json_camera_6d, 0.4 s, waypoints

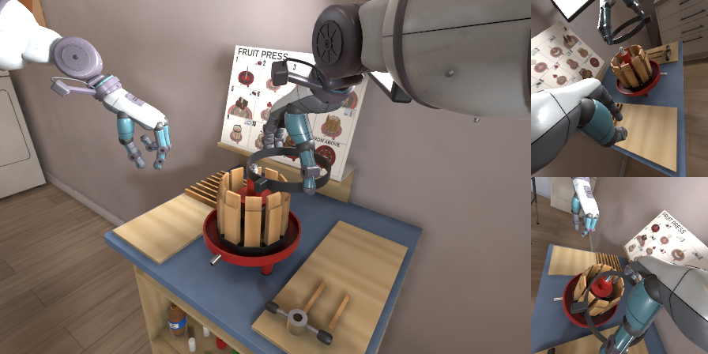R 41 -21 555, -4 88 47, -34 -46 82, 119, tips 22 -28 144, 31 143 146, 6 143 147. L -278 -37 713, -4 89 46, -100 0 -9, 6, tips 21 -39 153, 23 -77 155, 9 -54 93. Base. Camera 489, 5 -88 -47
{"right": {"position": [0.041, -0.021, 0.555], "rotation": [-0.939, 0.124, -0.320, -0.341, -0.456, 0.822], "gripper": 0.119, "thumb": [0.022, -0.028, 0.144], "index": [0.031, 0.143, 0.146], "middle": [0.006, 0.143, 0.147]}, "left": {"position": [-0.278, -0.037, 0.713], "rotation": [0.084, 0.465, -0.881, -0.996, 0.003, -0.093], "gripper": 0.006, "thumb": [0.021, -0.039, 0.153], "index": [0.023, -0.077, 0.155], "middle": [0.009, -0.054, 0.093]}, "base": [0.000, 0.000, 0.000]}

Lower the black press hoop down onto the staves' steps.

{"right": {"position": [-0.022, -0.031, 0.610], "rotation": [-0.939, 0.123, -0.322, -0.342, -0.456, 0.821], "gripper": 0.119, "thumb": [0.019, -0.024, 0.145], "index": [0.030, 0.127, 0.151], "middle": [0.007, 0.132, 0.150]}, "left": {"position": [-0.278, -0.036, 0.714], "rotation": [0.083, 0.464, -0.882, -0.996, 0.004, -0.091], "gripper": 0.006, "thumb": [0.021, -0.039, 0.153], "index": [0.023, -0.077, 0.155], "middle": [0.009, -0.055, 0.093]}, "base": [0.000, 0.000, 0.000]}
